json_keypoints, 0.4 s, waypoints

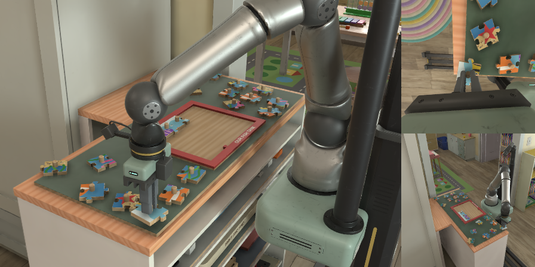R 256 447 64, 0 0 -100, 15 -99 0, 11. Base. Camera -223 1082 643, 44 -77 -46, -86 -51 3
{"arm": {"points": [256.4, 447.3, 184.4, 254.1, 462.7, 64.4, 258.6, 432.2, 64.4]}, "base": [0.0, 0.0, 0.000]}

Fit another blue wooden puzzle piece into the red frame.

{"arm": {"points": [312.3, 320.1, 200.6, 315.1, 330.0, 80.6, 310.5, 310.5, 80.6]}, "base": [0.0, -0.1, 0.000]}
